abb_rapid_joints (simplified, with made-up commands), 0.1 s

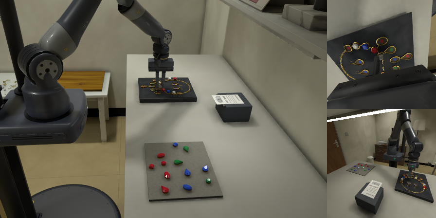R joints -33 51 79 0 50 123, 487 274 872, 1 1 -100, -100 1 -1, 14. Torso joints 526. Base. Camera 335 -870 1428, 13 85 -51, 99 -12 4
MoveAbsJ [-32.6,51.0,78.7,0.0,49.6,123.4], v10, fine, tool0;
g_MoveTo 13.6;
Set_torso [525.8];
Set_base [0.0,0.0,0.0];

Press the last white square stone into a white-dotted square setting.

MoveAbsJ [-32.6,51.4,78.7,0.0,49.2,123.4], v30, fine, tool0;
g_MoveTo 0.3;
Set_base [0.0,-0.1,0.0];
